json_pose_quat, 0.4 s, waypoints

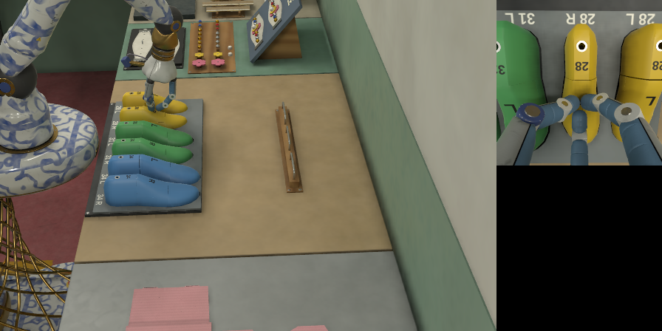R 373 151 74, -23 1 -97, 49 87 -11, 6, tips 0 -8 147, 9 5 147, -12 7 147. Base. Camera 569 -1643 1078, 3 83 -56, 100 -4 -2
{"arm": {"position": [0.373, 0.151, 0.074], "rotation": [0.115, -0.257, -0.959, 0.026], "gripper": 0.006, "thumb": [0.000, -0.008, 0.147], "index": [0.009, 0.005, 0.147], "middle": [-0.012, 0.007, 0.147]}, "base": [0.000, 0.000, 0.000]}

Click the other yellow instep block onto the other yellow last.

{"arm": {"position": [0.373, 0.151, 0.069], "gripper": 0.000, "thumb": [0.000, -0.005, 0.147], "index": [0.004, 0.002, 0.147], "middle": [-0.004, 0.003, 0.147]}}
